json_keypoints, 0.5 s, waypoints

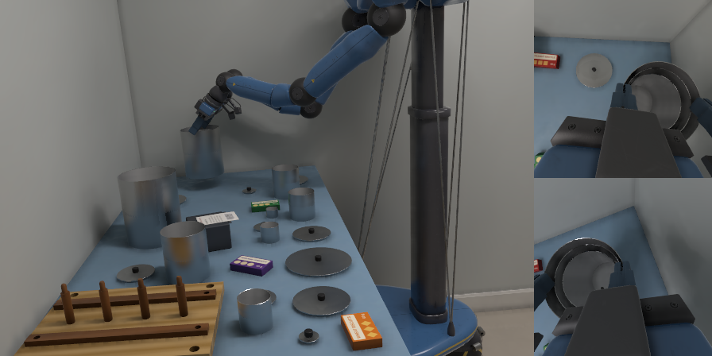R 703 -290 244, 62 -11 -78, -18 -98 0, 3. L 731 -143 246, 63 -11 -77, -18 -98 -1, 3. Base. Camera 501 1814 574, -2 -96 -27, -100 4 -8
{"right": {"points": [628.9, -276.9, 337.0, 705.3, -278.8, 243.8, 701.3, -301.1, 243.7]}, "left": {"points": [655.3, -130.6, 338.5, 729.2, -154.6, 246.3, 733.2, -132.3, 246.5]}, "base": [0.0, 0.0, 0.000]}

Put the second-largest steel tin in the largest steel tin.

{"right": {"points": [653.3, -201.1, 517.9, 730.6, -190.8, 426.2, 730.6, -210.9, 426.2]}, "left": {"points": [651.4, -53.5, 519.1, 728.4, -63.3, 427.0, 728.4, -43.3, 427.1]}, "base": [-0.1, 0.5, 0.000]}
